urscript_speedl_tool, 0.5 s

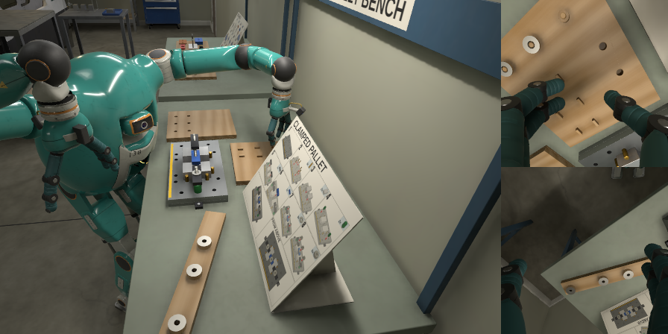R -320 403 522, 0 100 0, 40 0 92, 126, tips 0 -75 146, 12 74 147, -12 74 147. L 108 541 973, 0 100 1, -53 0 -85, 44, tips 0 31 146, 12 -30 147, -12 -30 147. Base. Camera 663, 2 56 83, 100 -3 0

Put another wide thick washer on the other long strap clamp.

speedl(in_tool([0.000, 0.000, 0.000, 0.00, 0.00, 0.00]), a=5) # right
rq_move(0) # right
set_thumb([0.000, 0.000, 0.000]) # right
set_index([0.000, 0.000, 0.000]) # right
set_middle([0.000, 0.000, 0.000]) # right
speedl(in_tool([0.085, -0.153, 0.096, -0.01, 0.00, -0.60]), a=5) # left
rq_move(168) # left
set_thumb([0.000, 0.000, 0.000]) # left
set_index([0.000, 0.000, 0.000]) # left
set_middle([0.000, 0.000, 0.000]) # left
set_base([0.000, 0.000, 0.000])
